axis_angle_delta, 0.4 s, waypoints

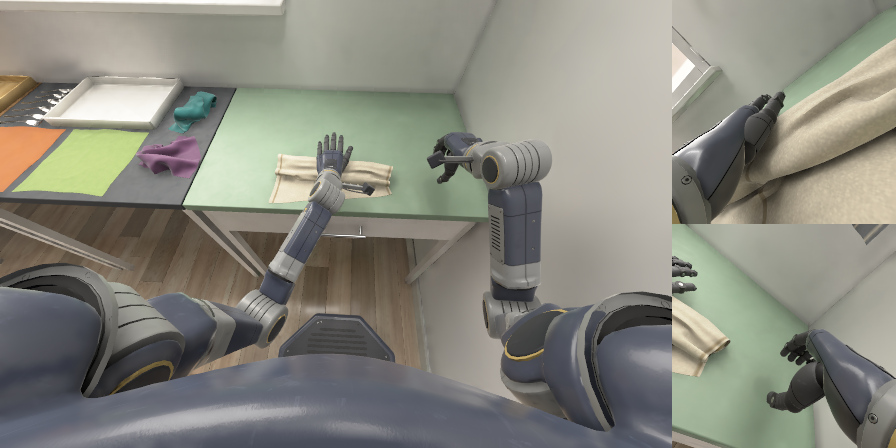R 526 -243 909, 26 0 -97, 97 0 26, 60, tips 15 9 124, 21 84 125, 4 84 125, -12 84 122, -27 87 109. L 613 27 787, 50 0 -86, -86 -1 -50, 30, tips 56 -103 74, 26 -144 96, 4 -154 102, -18 -145 98, -39 -120 88. Base. Head 3 60. Camera 98 3 1335, 49 3 -87, 5 -100 0

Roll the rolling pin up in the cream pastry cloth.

right position: 0.0 0.0 0.0; rotation: 0.53 0.84 0.08 0.1; gripper: 6.0; thumb: 0.0 0.0 0.0; index: 0.0 0.0 0.0; middle: 0.0 0.0 0.0; ring: 0.0 0.0 0.0; little: 0.0 0.0 0.0
left position: 2.1 0.0 -0.3; rotation: 1.00 0.05 0.05 0.4; gripper: 3.0; thumb: -0.2 0.0 0.0; index: 0.0 0.0 0.0; middle: 0.0 0.0 0.0; ring: 0.1 0.1 0.1; little: -0.1 -0.2 -0.3
base: 0.0 0.0 0.0
